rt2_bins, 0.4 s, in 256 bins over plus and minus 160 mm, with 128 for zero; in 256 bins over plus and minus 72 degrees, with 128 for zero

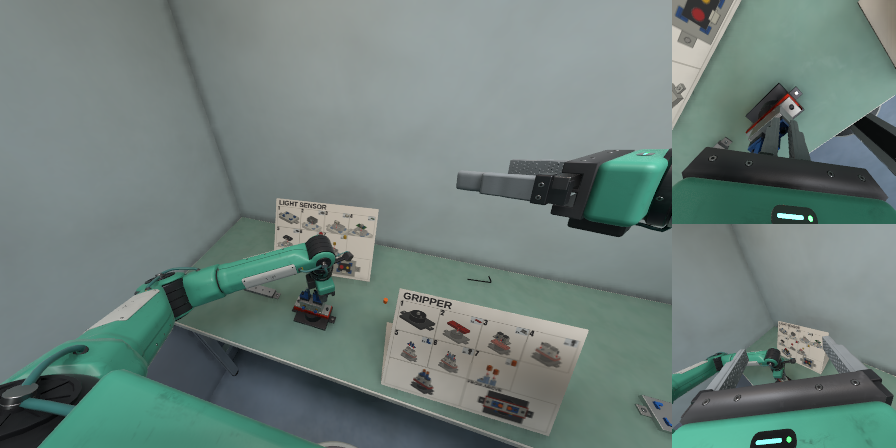R 437 -104 1506, 64 70 -32, 71 -69 -11, 110. L 523 173 991, 0 1 -100, -82 -57 -1, 14. Base. Head 15 40. Camera 138 22 1636, 74 20 -64, 26 -96 0

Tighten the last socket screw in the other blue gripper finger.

0 128 128 128 128 128 128 0 126 128 128 128 128 86 255 128 128 128 128 128
